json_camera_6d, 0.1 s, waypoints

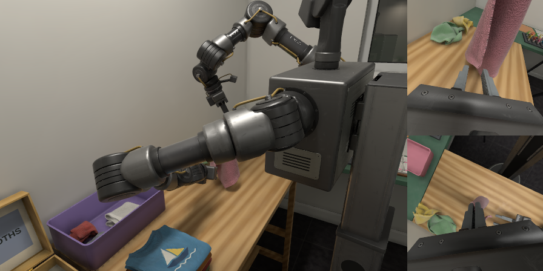R 101 -77 1086, 46 80 37, 11 36 -93, 3. L 25 143 1085, 33 9 94, 94 9 -33, 30. Base. Camera 662, -4 -93 -37
{"right": {"position": [0.101, -0.077, 1.086], "rotation": [0.879, -0.470, -0.076, 0.114, 0.362, -0.925], "gripper": 0.003}, "left": {"position": [0.025, 0.143, 1.085], "rotation": [0.114, -0.992, 0.056, 0.938, 0.089, -0.334], "gripper": 0.030}, "base": [0.000, 0.000, 0.000]}

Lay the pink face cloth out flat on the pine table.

{"right": {"position": [0.101, -0.077, 1.086], "rotation": [0.880, -0.469, -0.076, 0.113, 0.363, -0.925], "gripper": 0.004}, "left": {"position": [0.033, 0.144, 1.083], "rotation": [0.100, -0.989, 0.105, 0.958, 0.067, -0.280], "gripper": 0.030}, "base": [0.000, 0.000, 0.000]}
